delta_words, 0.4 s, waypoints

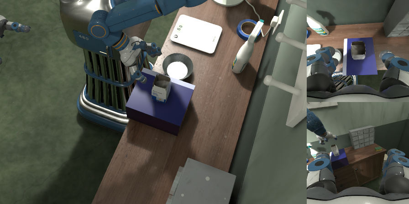R -459 933 642, 76 7 -65, -65 20 -73, 115, tips 0 -72 116, 15 70 117, -15 70 117. L 5 993 600, 70 66 -27, -36 0 -93, 91, tips 0 58 116, 15 -56 118, -15 -56 117. Camera 2117, 2 91 42, 100 -2 0

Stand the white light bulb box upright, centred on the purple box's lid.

done
